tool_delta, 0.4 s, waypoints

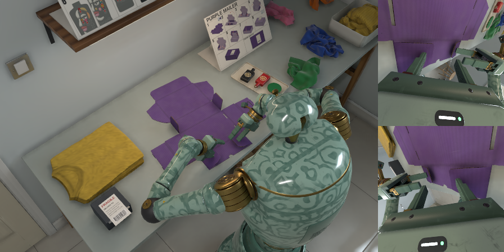R 214 1365 956, -60 68 -42, 57 73 38, 70. L 126 1367 897, 59 69 42, 57 -73 39, 70. Base. Camera 1422, 0 80 60, 100 0 0

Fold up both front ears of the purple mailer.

R500497454473500500501 L500503454527500500501 B500500500
